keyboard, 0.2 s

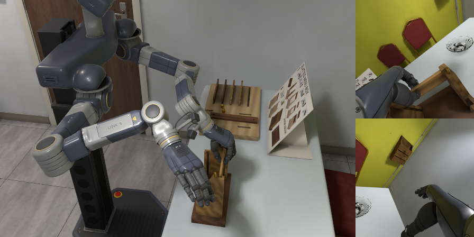R 31 708 662, 21 91 -36, 47 -42 -78, 96, tips 15 -12 123, 21 106 124, 4 106 125, -13 107 122, -28 104 102. L 134 870 965, 6 100 -2, -98 6 21, 3, tips 15 -37 124, 23 -55 126, 6 -55 125, -10 -43 56, -22 -42 51. Base. Camera 1084, -2 58 81, 100 3 0

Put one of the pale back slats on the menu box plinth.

L> f28 x3
